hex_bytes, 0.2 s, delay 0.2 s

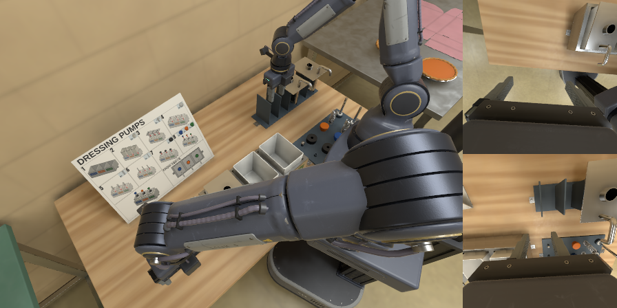R 138 703 731, 0 100 -1, 76 1 65, 46. L -122 603 119, 0 100 0, 76 0 65, 110. Base. Camera 906, -4 83 55, 100 5 0

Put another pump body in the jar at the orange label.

8FFA5A816800800800959800800800800800800010800800800
